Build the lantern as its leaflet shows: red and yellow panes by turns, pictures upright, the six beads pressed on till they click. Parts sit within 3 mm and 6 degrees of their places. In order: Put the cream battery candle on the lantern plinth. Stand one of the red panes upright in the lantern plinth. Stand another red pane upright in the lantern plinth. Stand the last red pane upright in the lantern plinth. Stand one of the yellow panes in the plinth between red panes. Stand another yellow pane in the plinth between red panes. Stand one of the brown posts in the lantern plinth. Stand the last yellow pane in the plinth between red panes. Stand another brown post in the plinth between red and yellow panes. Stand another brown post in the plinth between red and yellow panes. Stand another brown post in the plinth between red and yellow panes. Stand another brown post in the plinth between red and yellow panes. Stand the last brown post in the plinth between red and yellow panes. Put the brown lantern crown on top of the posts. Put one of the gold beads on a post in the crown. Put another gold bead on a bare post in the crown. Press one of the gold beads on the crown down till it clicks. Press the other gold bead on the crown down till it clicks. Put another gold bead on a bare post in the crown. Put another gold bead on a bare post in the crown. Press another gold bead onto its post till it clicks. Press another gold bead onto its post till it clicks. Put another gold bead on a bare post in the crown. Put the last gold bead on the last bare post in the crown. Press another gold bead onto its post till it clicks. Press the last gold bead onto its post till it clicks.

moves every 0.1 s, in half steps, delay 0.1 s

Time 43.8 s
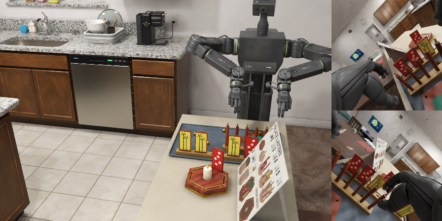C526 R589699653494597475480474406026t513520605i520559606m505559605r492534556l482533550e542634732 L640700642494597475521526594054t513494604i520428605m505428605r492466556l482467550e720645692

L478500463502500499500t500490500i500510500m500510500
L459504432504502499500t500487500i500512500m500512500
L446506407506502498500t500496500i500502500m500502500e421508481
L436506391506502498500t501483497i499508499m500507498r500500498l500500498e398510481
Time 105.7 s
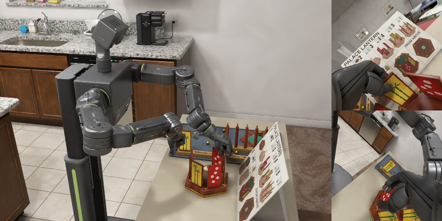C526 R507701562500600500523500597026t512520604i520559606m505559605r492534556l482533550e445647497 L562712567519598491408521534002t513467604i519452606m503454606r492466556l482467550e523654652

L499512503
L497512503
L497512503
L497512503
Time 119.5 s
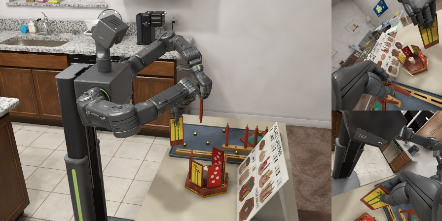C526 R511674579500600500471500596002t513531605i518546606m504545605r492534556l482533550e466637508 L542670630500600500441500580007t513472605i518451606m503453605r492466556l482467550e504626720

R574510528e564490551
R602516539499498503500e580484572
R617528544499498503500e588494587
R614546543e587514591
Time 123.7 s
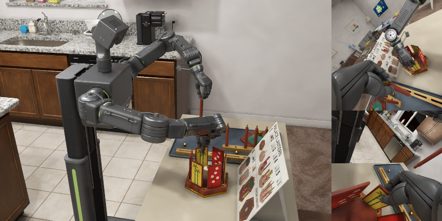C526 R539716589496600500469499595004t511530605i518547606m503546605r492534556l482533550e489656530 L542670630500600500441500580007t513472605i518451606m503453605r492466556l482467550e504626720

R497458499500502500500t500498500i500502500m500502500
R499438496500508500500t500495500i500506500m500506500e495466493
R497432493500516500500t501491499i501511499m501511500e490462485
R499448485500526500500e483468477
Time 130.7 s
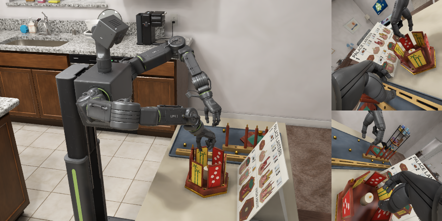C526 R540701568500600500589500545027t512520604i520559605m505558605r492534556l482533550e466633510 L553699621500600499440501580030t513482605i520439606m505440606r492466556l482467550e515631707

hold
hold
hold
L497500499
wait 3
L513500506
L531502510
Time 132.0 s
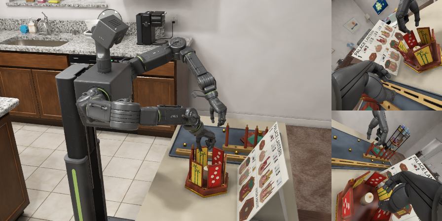C526 R540701568500600500589500545027t512520604i520559605m505558605r492534556l482533550e466633510 L564700624500600499440500580030t513482605i520439606m505440606r492466556l482467550e517635705

L613510535e524542468
L613508535e526548460
L611508533e528546449
L603510530501502497500
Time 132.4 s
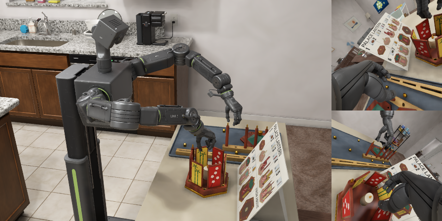C526 R540701568500600500589500545027t512520604i520559605m505558605r492534556l482533550e466633510 L584702629499600500440500580030t513482605i520439606m505440606r492466556l482467550e521642700

L584508524
L559506516
L531502510
hold
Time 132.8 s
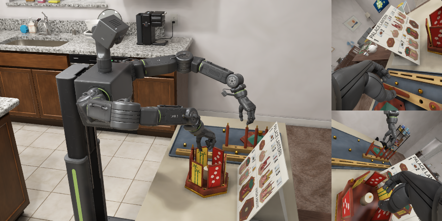C526 R540701568500600500589500545027t512520604i520559605m505558605r492534556l482533550e466633510 L598704633499600500441500581030t513482605i520439606m505440606r492466556l482467550e523648692

L501498502
hold
hold
hold
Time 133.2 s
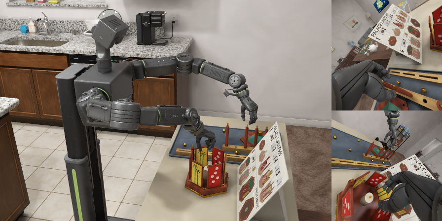C526 R540701568500600500589500545027t512520604i520559605m505558605r492534556l482533550e466633510 L599704634500600500441500581030t513482605i520439606m505440606r492466556l482467550e524648692

L498510501500498500500
L499522503
L499534503
L498538501
L496538501
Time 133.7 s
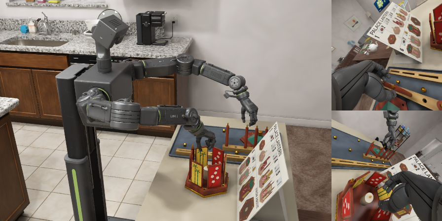C526 R540701568500600500589500545027t512520604i520559605m505558605r492534556l482533550e466633510 L599707634500600500440500580030t513482605i520439606m505440606r492466556l482467550e524650691

L496532501
L496522501
hold
hold
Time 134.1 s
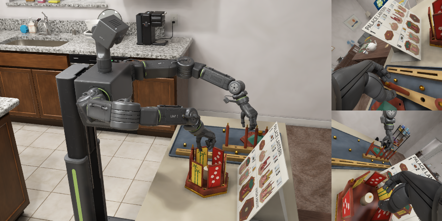C526 R540701568500600500589500545027t512520604i520559605m505558605r492534556l482533550e466633510 L599713634500600500440500580030t513482605i520439606m505440606r492466556l482467550e524654691

hold
Lt500492500i498505500m498506500
Lt501490500i498509501m498510501
Li498509500m499510500
Li499509499m500509499
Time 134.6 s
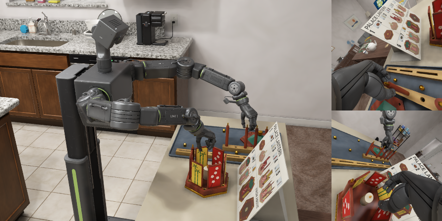C526 R540701568500600500589500545027t512520604i520559605m505558605r492534556l482533550e466633510 L599713634500600500440500580020t513476605i518443606m503444606r492466556l482467550e524654691

hold
Li500505499
Lt499497499i500506499m500504499
Lt499495498i500507498m500505499
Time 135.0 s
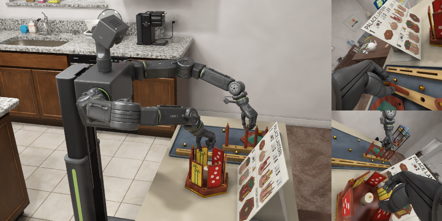C526 R540701568500600500589500545027t512520604i520559605m505558605r492534556l482533550e466633510 L599713634500600500440500580010t514474605i518451606m503452606r492466556l482467550e524654691

Lt499493497i500508497m500505498
Lt500490496m501505498
Lt500488496i499506497m501504498
Lt500485496i498505497m501502498
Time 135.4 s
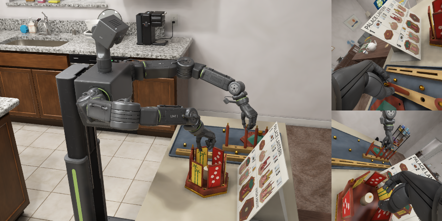C526 R540701568500600500589500545027t512520604i520559605m505558605r492534556l482533550e466633510 L599713634500600500440500580008t513474604i518453605m503454605r492466556l482467550e524654691

hold
hold
R508498521t501498500i500502500m500502500 L496482501t498498500i501501501m499501500
R519496544502502499500 L494464502t498497500i502503500
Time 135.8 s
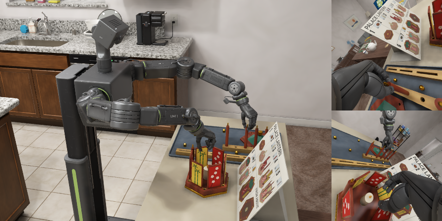C526 R540701568500600500589500545027t512520604i520559605m505559605r492534556l482533550e467633510 L599713634500600500440500580008t513472604i517451605m504452605r492466556l482467550e524654691

R536496578 L486438509500498500500i502505500m499503500e497464516
R549494603504500499500 L475418518498496501500t500494499m500504499e488448536
R558492621506500498500 L451408535500492500500t501492499i500505499m501505499e477434564
R561492629506500498500 L431408549500490500500t502491498i498505498m501506498e461428585
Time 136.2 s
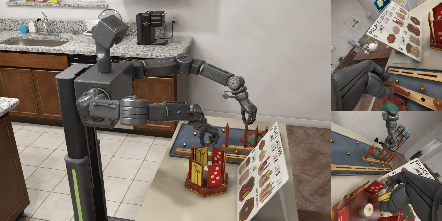C526 R547701581500600501589500545030t513518604i520561605m505560605r492534556l482533550e479632520 L597703636500600500439500579008t511473605i519453606m502453606r492466556l482467550e522645698

R562490631506500498500 L415408557501488502500
R560492631505500496500e571512606 L409410560499488503500
R561492629507500495500e565516612 L409410560499488503500t500497498i498499499m501499498
R563492628507502495500 L411410559501488502500t500496497i498498499
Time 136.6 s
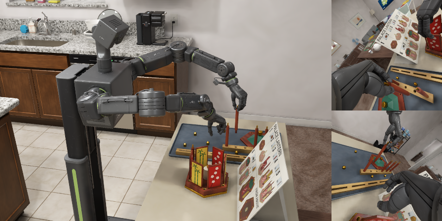C526 R557700601500600504589498545031t513518604i520561605m505560605r492534556l482533550e489633534 L585689644501600500434501575007t512473606i518452606m503454606r492466556l482467550e514636711

R563492628507502495500 L413410558501488502500t501494495i498497499m502497498
R563492628 L418414554501488502500t501493495i499501498m501499498
R561496624507500495500 L431430543501490502500t501493497i501505499m501502499
R556504616e525572625 L448448532t501494500i502508499m499505500
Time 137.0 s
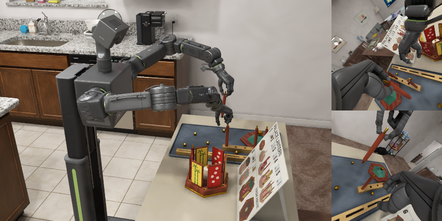C526 R568699623501600507590496544031t513518604i520561605m505560605r492534556l482533550e498638554 L571675654501600499429501570010t513471602i516447605m504450604r492466556l482467550e502631725

R540522583505500496500e516580594 L468470516
R521538545e506570555 L485484506
R508532516e503546526 Le499492498
R503518501 L496496495501500502500
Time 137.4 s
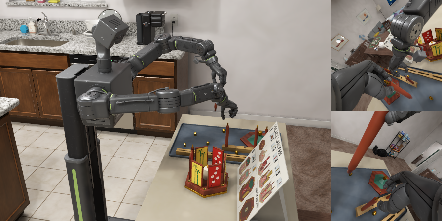C526 R576701639501600509589495544031t513518604i520561605m505560605r492534556l482533550e501649571 L565668659500600500427501568008t513472604i519450606m503453605r492466556l482467550e497631729

hold
L496498500
R496498500
hold
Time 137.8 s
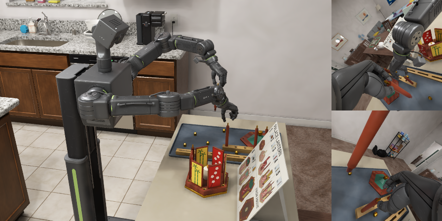C526 R577704640502600510590494544031t513518604i520561605m505560605r492534556l482533550e501652572 L564668658500600500427500568008t513472604i519450606m503453605r492466556l482467550e497630729

R495504498
R495516498502500499500
R493528498e501532502
R495536498e499542503
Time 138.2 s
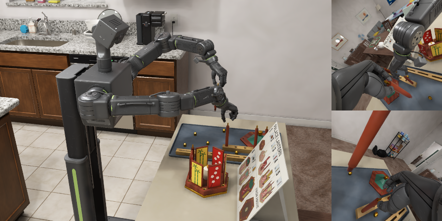C526 R576705640502599510589493544031t513518604i520561605m505560605r492534556l482533550e501652572 L565668658499600500427500568008t513472604i519450606m503453605r492466556l482467550e497630729

R495538498e497546503
R497534497e498540507
R495528498e498532507
hold
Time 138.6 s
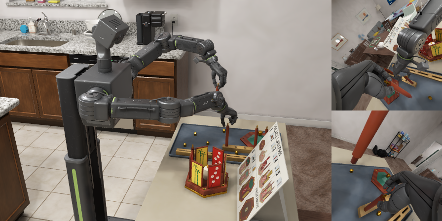C526 R576711640502599510590493544031t513518604i520561605m505560605r492534556l482533550e501659572 L565668658500600500427500568008t513472604i519450606m503453605r492466556l482467550e497630729

hold
hold
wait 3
R496496495
hold
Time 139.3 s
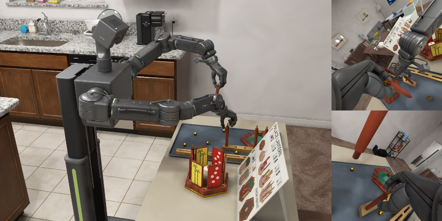C526 R576713640503599510589493544031t513518604i520561605m505560605r492534556l482533550e501661572 L565668658500600500427500568008t513472604i519450606m503453605r492466556l482467550e497630729

hold
R497498497
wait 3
Rt501511500i498492501m498490500
Rm498491501
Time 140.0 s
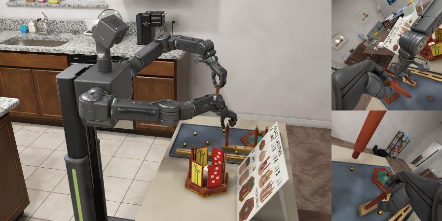C526 R576713639503599510589493544028t513519604i520560606m505559606r492534556l482533550e501661571 L565668658500600500427500568008t513472604i519450606m503453605r492466556l482467550e497630729

Ri498492500m499490500
Rt500504500i499492499m500493499
Rm500495499
Ri500495499m500495499
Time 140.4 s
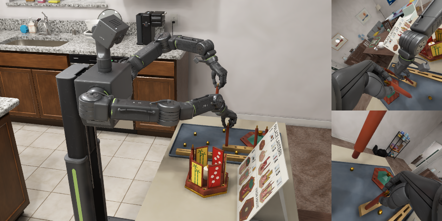C526 R576713639503599510589493544010t514527605i518550606m503549606r492534556l482533550e501661571 L565668658500600500427500568008t513472604i519450606m503453605r492466556l482467550e497630729

Rt499503500i500494499m500494499
Rt499505499i500492498m500494498
Rt499507498i499491498m500494498
Rt499510497m500496498
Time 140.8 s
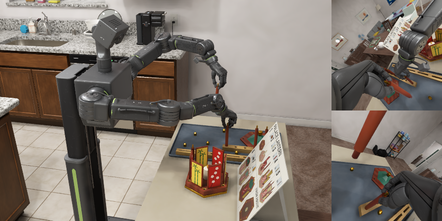C526 R576713639503599510589493544008t513525605i518547606m503545605r492534556l482533550e501661571 L564668658500600500427500568008t513472604i519450606m503453605r492466556l482467550e497630729

Rt500513495m501498498
hold
hold
hold
R497480497t499503500i500501499m500501500
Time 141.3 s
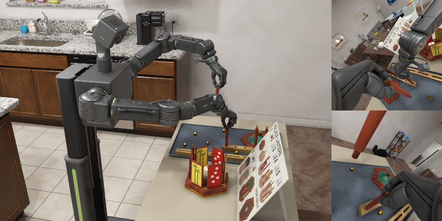C526 R576713639503599510589493544008t513527604i517547606m504546605r492534556l482533550e501661571 L565668658499600500427500568008t513472604i519450606m503453605r492466556l482467550e497630729

R497460497t499505500i501505500m499501501e499498496
R497428497t499507500i501507500m499501501e500482494
R495404498t500508499i501502499e503466497
R495380498t500508498i500497498m500498499e503442497
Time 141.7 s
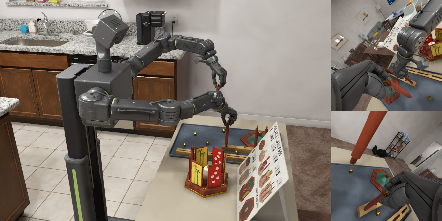C526 R576706639503599510590493544009t512529605i518553606m503549606r492534556l482533550e501658570 L565668658500600500427500568008t513472604i519450606m503453605r492466556l482467550e497630729

R493368492t500505498i499491498m501496498
R481374466
R467390440
R451424407t499499499m500498499
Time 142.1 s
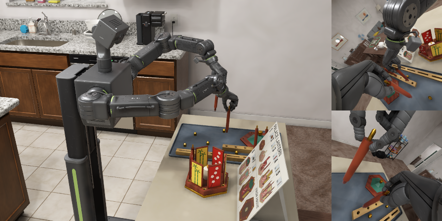C526 R575685637503599510590493544008t512529605i518551606m503548606r492534556l482533550e501647564 L565668659499600500427500568008t513472604i519450606m503453605r492466556l482467550e497630729

R443452387t500499499m500498499e474478378
R436474374m501497498e461488367
R435482371t501503499e452494371
R433486371t501507498e444500378
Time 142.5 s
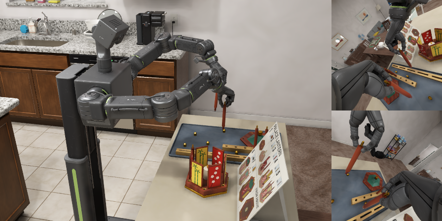C526 R566676618504599511590492544009t512525605i518548605m504546605r492534556l482533550e495644541 L565668658499600500427500568008t513472604i519450606m503453605r492466556l482467550e497630729

R434486373t502510498m500500501e436504385
R433486371499498503500e430506394
R433488371e421508397
R433488371e416506405
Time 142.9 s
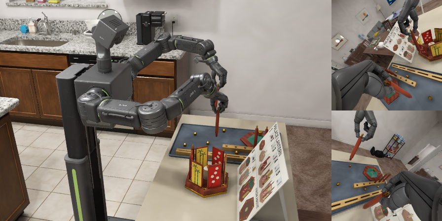C526 R556674599504599511589492544008t512527604i518549605m504547606r492534556l482533550e486644526 L565668658499600500427500568008t513472604i519450606m503453605r492466556l482467550e497630729

R435488371t500502500m499499499e410510412
R435488371t500503500m499499498e407510422
R435488371t501504500e401510428
R433488371t501507499m499499498e397510436
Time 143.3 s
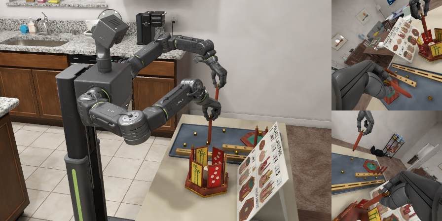C526 R545671577504599510589492545009t512526605i518549605m503547605r492534556l482533550e471646510 L564668658499600500427500568008t513472604i519450606m503453605r492466556l482467550e497630729

R434486373t502509498m500499499e396510445
R436486374501498502500t502510497m501499500e398506455
R438488380e401500464
R450490399
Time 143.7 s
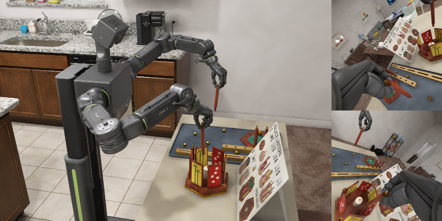C526 R534669556503599510589492545008t513528605i518549605m503547604r492534556l482533550e453647500 L564668658499600500427500568008t513472604i519450606m503453605r492466556l482467550e497630729

R461492425
R478494457t500500499m500499501
hold
Rm500498501
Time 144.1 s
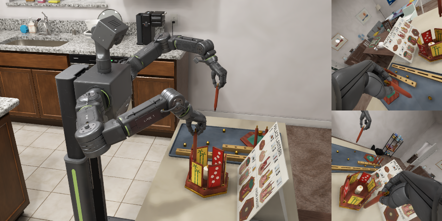C526 R527668541503599511589492545009t513527605i518550605m503547605r492534556l482533550e440648496 L564668658500600500427500568008t513472604i519450606m503453605r492466556l482467550e497631729

Rt500504499
Rt500507499
Rt501510499m500499499
hold
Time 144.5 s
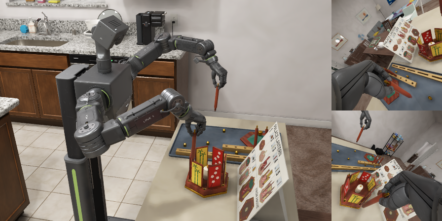C526 R527668541503599511589493545009t512526605i518548605m503546606r492534556l482533550e440648496 L564668658500600500427500568008t513472604i519450606m503453605r492466556l482467550e497631729

R496500501
R497500503
hold
R499500503
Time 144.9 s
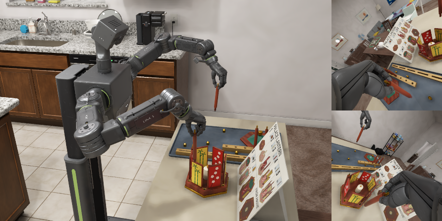C526 R527668541503599511589493545008t513528605i518549605m503547606r492534556l482533550e440648496 L564668658500600500427500568008t513472604i519450606m503453605r492466556l482467550e497631729

hold
hold
hold
R501514504498502501500 L494508485
R509534507498506501500 L489518466499500498500
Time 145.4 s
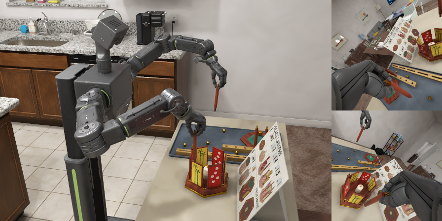C526 R527668541502599510589493545008t513528605i518549605m503547606r492534556l482533550e441648496 L564668658500600500427500568008t513472604i519450606m503453605r492466556l482467550e497631729

R518562513496510501500 L483534438
R526586518494512502500 L479546416497500497500e534488464
R531604520492514501500 L475556398e541482450
R534610523492516501500 L472560391497500497500e546482440
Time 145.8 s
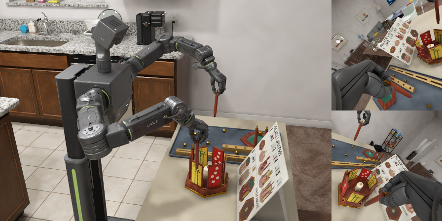C526 R531679543502600508591495540008t513528605i518550605m503547606r492534556l482533550e443650497 L562674647501600499427501568008t513472604i519450606m503453605r492466556l482467550e501630726

R532610524492516501500 L471562389497500497500e551488430
R530604523492516501500 L471562389495500498500e551492425
R524584519494512500500 L471562389495500498500
R516562515496510500500 L471562389494500496500
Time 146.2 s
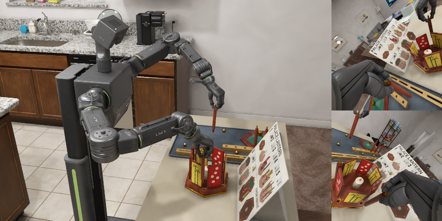C526 R537698547501600503595498532008t513528605i518550605m503547606r492534556l482533550e449654498 L558685628502600498427503568008t513472604i519450606m503453605r492466556l482467550e509627714

R507534508 L471562389
R502514506 L470560390
L472558391497500497500e543528398
L472556397494500496500e536534403
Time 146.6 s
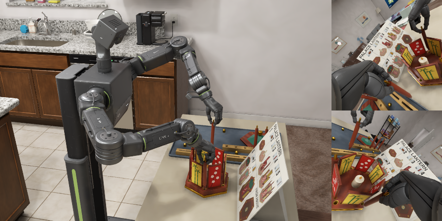C526 R539704548501600502596499529008t513528605i518550605m503547606r492534556l482533550e453657500 L553697607503600497427505568008t513472604i519450606m503453605r492466556l482467550e519630695

R498498501 L479546416e526528420
L484534440e517526442
L490518467
hold
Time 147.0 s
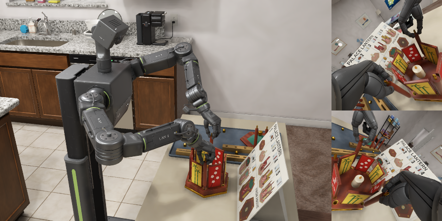C526 R539704548501600502596498529008t513528605i518550605m503547606r492534556l482533550e452657500 L550704594504600495427507568008t513472604i519450606m503453605r492466556l482467550e523634683

hold
L499498503
hold
hold
hold
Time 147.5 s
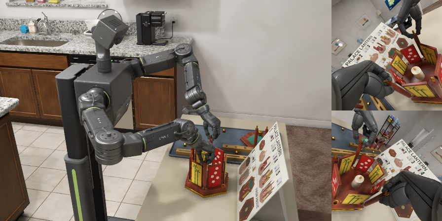C526 R539704548501600502596498529008t513528605i518550605m503547606r492534556l482533550e452657500 L550704594505600494427507568008t513472604i519450606m503453605r492466556l482467550e523634683

hold
L500498504
hold
hold
L499500503
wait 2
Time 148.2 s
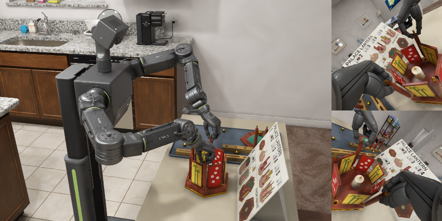C526 R539704548501600502596498529008t513528605i518550605m503547606r492534556l482533550e452657500 L551704594505600494427507568008t513472604i519450606m503453605r492466556l482467550e523635683

R500500504 L498500501
R499502509 L495502498
R500506511498500501500 L494506496500502500500
R500508513 L493508494
R500508513 L496508495
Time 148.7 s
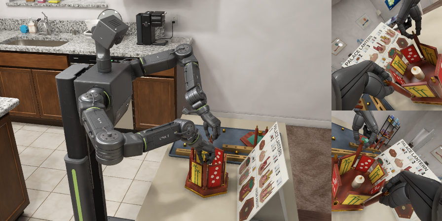C526 R539705548501600501596499529008t513528605i518550605m503547606r492534556l482533550e453657500 L550704593505600494427507568008t513472604i519450606m503453605r492466556l482467550e523635682

R500508511 L496508495
R499510509 L497508497
R500512504 L496510500
R499512503 L496510501
